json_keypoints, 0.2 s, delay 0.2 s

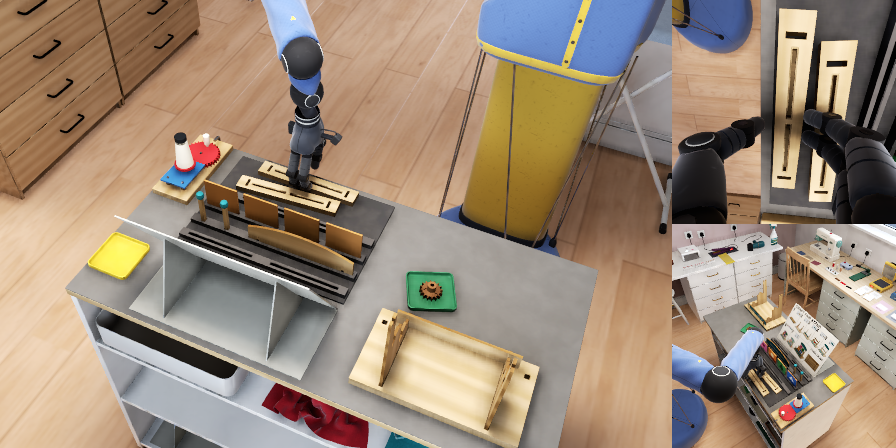R 598 -449 899, -5 0 -100, 100 4 -5, 50, tips 0 -37 177, 15 35 178, -15 36 178. Base. Camera 1704 129 2095, -61 -27 -74, -44 90 3
{"arm": {"points": [603.6, -448.7, 1018.6, 563.2, -450.6, 900.4, 632.6, -447.7, 897.1], "thumb": [0.0, -36.7, 176.5], "index": [15.2, 35.0, 178.4], "middle": [-15.2, 35.8, 178.4]}, "base": [0.0, 0.0, 0.000]}

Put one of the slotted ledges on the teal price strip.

{"arm": {"points": [585.8, -449.6, 1008.5, 544.7, -451.7, 890.6, 614.1, -448.8, 886.8], "thumb": [0.0, -36.5, 176.4], "index": [15.2, 34.2, 178.3], "middle": [-15.2, 35.9, 178.3]}}
